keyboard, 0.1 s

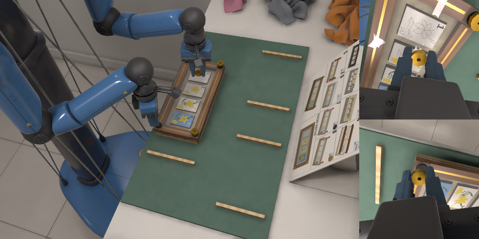R -193 979 694, 0 100 0, -9 0 100, 21. L -48 983 881, 0 100 -1, 100 0 -10, 23. Base. Camera 1074, -9 82 57, 99 11 0

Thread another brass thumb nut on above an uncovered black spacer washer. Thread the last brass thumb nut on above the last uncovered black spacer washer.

R> x21 L> a7 w15 q12 x23
